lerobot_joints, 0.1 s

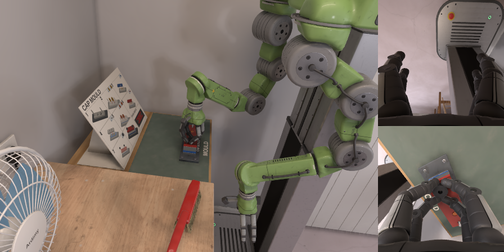R joints -29 -21 32 106 105 165 160, 340 -54 890, 0 0 -100, 90 -44 0, 3, tips 19 -10 146, 18 8 146, -18 6 145, -18 -6 146. L joints -8 -64 36 93 155 89 -109, 98 190 695, -17 0 -99, 0 -100 0, 126, tips 18 74 147, 18 -74 147, -18 -74 147, -18 74 147. Torso joints 757. Base. Camera 368 857 1520, -1 -85 -53, -99 -5 10
{"right_j1.pos": -28.8, "right_j2.pos": -20.5, "right_j3.pos": 32.5, "right_j4.pos": 106.3, "right_j5.pos": 104.9, "right_j6.pos": 164.9, "right_j7.pos": 160.0, "right_grip.pos": 2, "right_thumb_x.pos": 19.4, "right_thumb_y.pos": -10.3, "right_thumb_z.pos": 145.8, "right_index_x.pos": 18.4, "right_index_y.pos": 8.3, "right_index_z.pos": 146.3, "right_middle_x.pos": -18.4, "right_middle_y.pos": 6.4, "right_middle_z.pos": 145.4, "right_ring_x.pos": -18.4, "right_ring_y.pos": -6.3, "right_ring_z.pos": 145.9, "left_j1.pos": -8.0, "left_j2.pos": -64.3, "left_j3.pos": 35.8, "left_j4.pos": 93.4, "left_j5.pos": 155.1, "left_j6.pos": 88.9, "left_j7.pos": -108.6, "left_grip.pos": 100, "left_thumb_x.pos": 18.4, "left_thumb_y.pos": 74.0, "left_thumb_z.pos": 146.6, "left_index_x.pos": 18.4, "left_index_y.pos": -74.1, "left_index_z.pos": 146.5, "left_middle_x.pos": -18.4, "left_middle_y.pos": -74.1, "left_middle_z.pos": 146.5, "left_ring_x.pos": -18.4, "left_ring_y.pos": 74.1, "left_ring_z.pos": 146.5, "t1.pos": 756.9, "forward.pos": 0.0, "left.pos": 0.0, "turn_left.pos": 0.0}

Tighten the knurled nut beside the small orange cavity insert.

{"right_j1.pos": -28.9, "right_j2.pos": -20.9, "right_j3.pos": 32.8, "right_j4.pos": 106.2, "right_j5.pos": 105.4, "right_j6.pos": 164.3, "right_j7.pos": 158.1, "right_grip.pos": 0, "right_thumb_x.pos": 18.4, "right_thumb_y.pos": -9.8, "right_thumb_z.pos": 144.8, "right_index_x.pos": 18.4, "right_index_y.pos": 6.3, "right_index_z.pos": 143.8, "right_middle_x.pos": -18.4, "right_middle_y.pos": 5.9, "right_middle_z.pos": 143.9, "right_ring_x.pos": -18.4, "right_ring_y.pos": -5.8, "right_ring_z.pos": 144.4, "left_j1.pos": -8.0, "left_j2.pos": -64.3, "left_j3.pos": 35.8, "left_j4.pos": 93.4, "left_j5.pos": 155.1, "left_j6.pos": 88.9, "left_j7.pos": -108.7, "left_grip.pos": 100, "left_thumb_x.pos": 18.4, "left_thumb_y.pos": 74.0, "left_thumb_z.pos": 146.6, "left_index_x.pos": 18.4, "left_index_y.pos": -74.1, "left_index_z.pos": 146.5, "left_middle_x.pos": -18.4, "left_middle_y.pos": -74.1, "left_middle_z.pos": 146.5, "left_ring_x.pos": -18.4, "left_ring_y.pos": 74.1, "left_ring_z.pos": 146.5, "t1.pos": 757.0, "forward.pos": 0.1, "left.pos": 0.1, "turn_left.pos": 0.0}
